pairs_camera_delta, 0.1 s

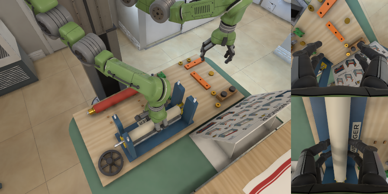R 43 115 785, 3 56 83, -52 -70 49, 37, tips 18 -27 146, 18 26 146, -18 26 146, -18 -27 146. L 323 -187 817, 2 55 83, 98 14 -12, 89, tips 18 52 146, 18 -53 147, -18 -52 146, -18 53 147. Base. Camera 800, -3 -55 -83

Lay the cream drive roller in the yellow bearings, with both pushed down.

R: position x=+0 y=+0 z=+1 rotation rx=+0.0 ry=-0.3 rz=-0.4 grip=-14 thumb thumb_x=+0 thumb_y=+3 thumb_z=-1 index index_x=+0 index_y=-4 index_z=-1 middle middle_x=+0 middle_y=-4 middle_z=-1 ring ring_x=+0 ring_y=+5 ring_z=-1 | L: position x=+0 y=+0 z=+0 grip=+1 thumb thumb_x=+0 thumb_y=+0 thumb_z=+0 index index_x=+0 index_y=-1 index_z=+0 middle middle_x=+0 middle_y=+0 middle_z=+0 ring ring_x=+0 ring_y=+0 ring_z=+0 | base forward=+0 left=+0 turn_left=+0.0
